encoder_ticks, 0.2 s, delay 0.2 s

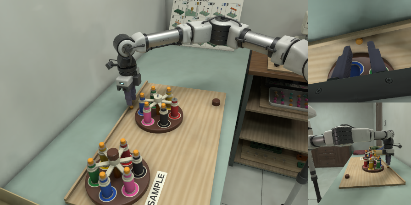R joints 26 95 -92 74 -85 89 -140, 844 124 58, 0 1 -100, 14 -99 -1, 29. Torso joints 523. Base. Camera 406 742 576, 39 -71 -58, -89 -45 -5
2339,3124,1005,2891,1082,3065,461,29,523,0,0,2048

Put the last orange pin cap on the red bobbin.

2343,3119,1001,2900,1078,3059,466,29,523,0,0,2048
